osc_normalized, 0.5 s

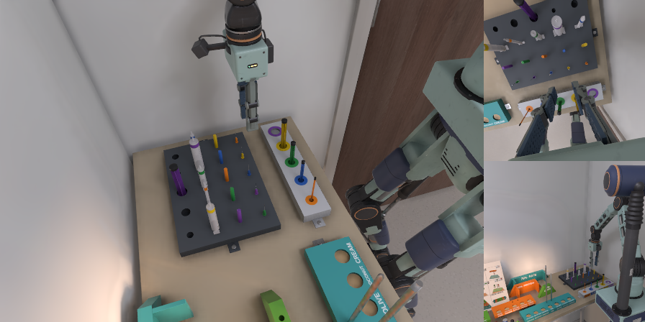R 503 -73 151, 0 0 -100, 18 -98 0, 34. Base. Camera 538 466 608, -1 -67 -75, -99 9 -6

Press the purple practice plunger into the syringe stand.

[0.649, 0.274, -0.030, 0.000, 0.000, 0.000, 0.50, 0.000, 0.000, 0.000]
